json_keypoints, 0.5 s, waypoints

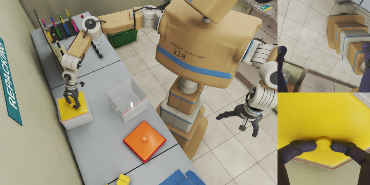R 522 -510 940, 34 -6 -94, 13 99 -1, 21, tips 0 -20 130, 0 18 131. L 300 297 1152, 0 0 -100, 0 -100 0, 126, tips 0 75 146, 0 -74 147. Base. Camera 785 151 1925, -45 -32 -83, -53 85 -4
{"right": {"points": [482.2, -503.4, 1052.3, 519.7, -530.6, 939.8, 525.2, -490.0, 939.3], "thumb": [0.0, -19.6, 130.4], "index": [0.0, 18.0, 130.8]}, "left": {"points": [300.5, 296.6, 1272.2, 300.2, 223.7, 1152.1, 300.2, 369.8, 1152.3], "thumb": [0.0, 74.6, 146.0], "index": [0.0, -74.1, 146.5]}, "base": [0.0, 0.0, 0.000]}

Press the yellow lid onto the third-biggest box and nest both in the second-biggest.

{"right": {"points": [482.4, -504.1, 1048.3, 520.8, -524.0, 935.7, 524.4, -498.1, 935.3], "thumb": [0.0, -6.6, 121.4], "index": [0.0, -3.1, 116.8]}, "left": {"points": [300.2, 296.7, 1272.2, 300.0, 223.9, 1152.2, 300.0, 370.0, 1152.3]}, "base": [0.0, -0.1, 0.000]}
